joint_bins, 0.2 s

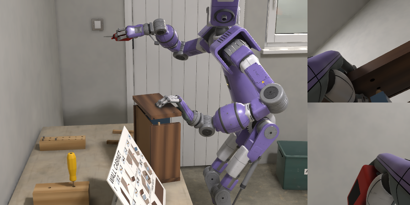R joints 69 59 -21 130 23 -76 -20, 557 -324 452, 67 -66 -34, 73 66 16, 33, tips -3 21 121, 21 65 124, 4 74 126, -16 67 122. L joints -16 61 4 115 -101 -64 153, 431 408 283, 99 12 -6, -5 -9 -100, 10, tips 16 -32 125, 24 -56 125, 4 -58 125, -12 -59 122. Torso joints 448. Base. Camera 603 1990 791, -9 -95 -29, -100 10 -1

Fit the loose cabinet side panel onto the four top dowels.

128 128 128 128 128 128 128 47 128 128 128 128 128 128 128 128 128 128 128 128 132 127 124 125 125 127 129 0 128 128 128 128 128 128 128 128 128 128 128 128 128 128 128 128
